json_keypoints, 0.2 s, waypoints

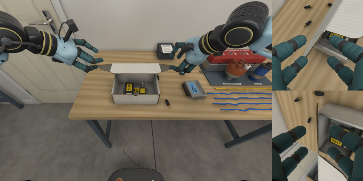R 507 -161 227, 53 31 -79, -83 0 -56, 31, tips 19 -24 131, 19 24 131, -19 24 131, -19 -24 131. L 492 156 252, 52 -56 -64, -84 -49 -25, 32, tips 18 24 131, 19 -24 131, -19 -24 131, -19 24 131. Base. Head 0 50. Camera 130 0 496, 64 0 -77, 0 -100 0
{"right": {"points": [442.9, -197.6, 321.9, 528.2, -160.8, 241.8, 485.6, -160.6, 213.0], "thumb": [18.7, -23.8, 131.2], "index": [18.6, 23.8, 130.9], "middle": [-18.6, 23.6, 131.0], "ring": [-18.6, -23.7, 131.0]}, "left": {"points": [429.6, 223.5, 329.5, 470.5, 143.7, 245.7, 513.6, 168.8, 258.7], "thumb": [18.5, 24.0, 131.4], "index": [18.6, -23.7, 131.1], "middle": [-18.6, -23.8, 130.9], "ring": [-18.6, 23.5, 130.8]}, "base": [0.0, 0.0, 0.000], "head": [0.000, 0.872]}

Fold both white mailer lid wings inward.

{"right": {"points": [442.7, -197.7, 321.8, 528.1, -160.7, 241.7, 485.4, -160.5, 212.9], "thumb": [18.7, -24.1, 131.4], "index": [18.6, 23.6, 131.2], "middle": [-18.6, 24.5, 131.2], "ring": [-18.6, -23.6, 131.2]}, "left": {"points": [438.7, 209.0, 323.7, 480.4, 154.2, 222.1, 524.3, 165.5, 247.3], "index": [18.6, -23.8, 131.1], "middle": [-18.6, -23.8, 130.8], "ring": [-18.6, 24.0, 130.6]}}
